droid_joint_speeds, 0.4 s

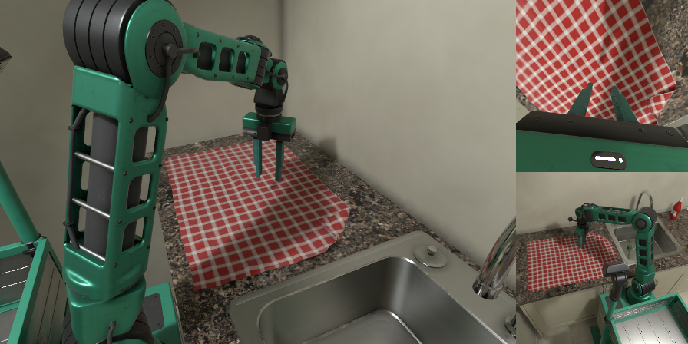R joints -9 14 34 102 14 66 -17, 681 248 1001, -3 3 -100, 72 -70 -4, 46. Camera 396 -430 1444, 30 81 -51, 92 -38 -5

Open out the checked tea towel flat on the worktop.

[0.17, -0.02, -0.31, 0.01, -0.02, -0.04, -0.42, 0.61]
